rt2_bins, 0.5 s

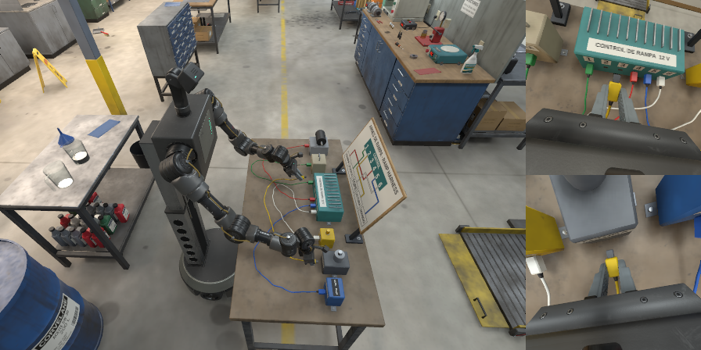R 653 -370 913, 26 0 -96, 1 -100 0, 19. L 605 96 1023, 59 -1 -80, -4 -100 -1, 19. Base. Camera 481 -1025 2163, -6 70 -71, 100 6 -2

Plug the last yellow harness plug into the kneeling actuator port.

0 128 128 128 128 128 128 255 145 142 70 129 191 138 255 128 128 128
